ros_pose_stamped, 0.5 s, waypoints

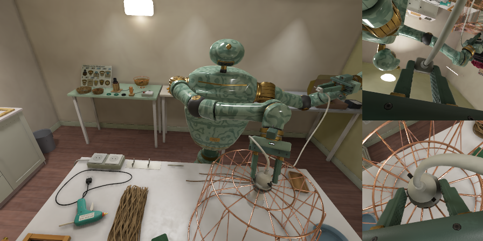R 577 113 375, 58 -10 -81, -17 -99 1, 54. L 137 460 540, 21 -96 -21, 97 22 -4, 27. Base. Camera 988 -114 794, -86 -9 -51, -13 99 3
right_pose: {position: {x: 0.5770, y: 0.1129, z: 0.3751}, orientation: {x: 0.948, y: -0.078, z: 0.307, w: 0.029}}
right_gripper: {position: 0.0545}
left_pose: {position: {x: 0.1365, y: 0.4601, z: 0.5399}, orientation: {x: 0.473, y: 0.616, z: -0.406, w: 0.482}}
left_gripper: {position: 0.0266}
base: {forward: 0.0000, left: 0.0000, turn_left: 0.000}

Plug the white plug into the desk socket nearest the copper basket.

right_pose: {position: {x: 0.5694, y: 0.1145, z: 0.3852}, orientation: {x: 0.949, y: -0.081, z: 0.305, w: 0.020}}
right_gripper: {position: 0.0544}
left_pose: {position: {x: 0.1367, y: 0.4601, z: 0.5398}, orientation: {x: 0.473, y: 0.616, z: -0.405, w: 0.482}}
left_gripper: {position: 0.0014}
